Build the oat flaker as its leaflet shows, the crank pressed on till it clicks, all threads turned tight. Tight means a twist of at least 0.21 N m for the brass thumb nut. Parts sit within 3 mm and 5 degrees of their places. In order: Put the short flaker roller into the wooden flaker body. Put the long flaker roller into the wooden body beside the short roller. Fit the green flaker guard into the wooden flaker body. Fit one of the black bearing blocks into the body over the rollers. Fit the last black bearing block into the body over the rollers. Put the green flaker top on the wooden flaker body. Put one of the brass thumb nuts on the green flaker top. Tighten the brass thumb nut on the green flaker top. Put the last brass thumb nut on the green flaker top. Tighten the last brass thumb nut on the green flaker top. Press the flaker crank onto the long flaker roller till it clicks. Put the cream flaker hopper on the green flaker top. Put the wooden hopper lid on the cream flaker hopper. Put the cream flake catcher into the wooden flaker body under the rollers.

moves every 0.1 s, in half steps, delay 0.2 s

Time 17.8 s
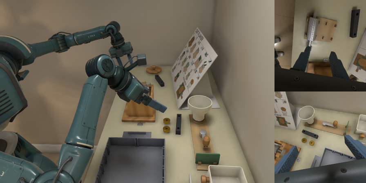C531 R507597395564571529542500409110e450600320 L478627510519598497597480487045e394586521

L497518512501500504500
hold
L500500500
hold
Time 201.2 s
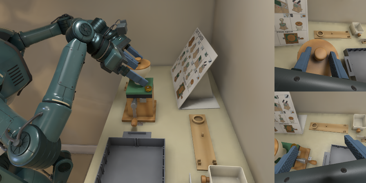C531 R498579403568571519526500403101e439582334 L495590454572563472463501407042e406562527

R536554451500510503460 L465450513
R543564441500514503461 L479466508
R547566438500514503500
R547570438500514503500 L500500500
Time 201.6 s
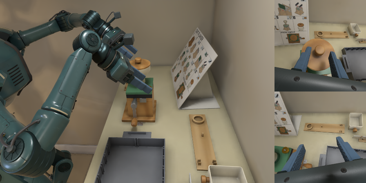C531 R503586397568572515521500402070e435584330 L489582456572563472463501407042e403559530

R548570437500514503500
R547568438500514503500
R545566437500514503500
R544568438500514503500
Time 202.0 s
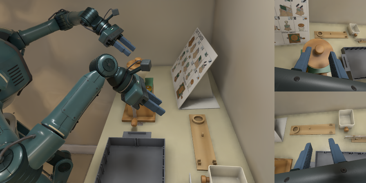C531 R513601384568573508511500401040e430587325 L488580457572563472463501407042e403558531

R547568438500514503500
R547568438500514503500
R545568440500514503500
R543566441500514503500
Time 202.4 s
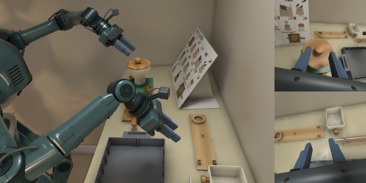C531 R524618369566575500500500400040e428590324 L488580457572563472463501407042e403558531

R540560446501514502500
R530544460500510500500
R518528474500506500500
R508514487
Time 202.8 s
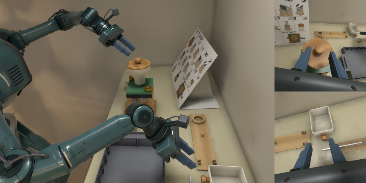C531 R532630358564576494491500400040e430593327 L488580457572563472463501407042e403558531

hold
hold
hold
hold
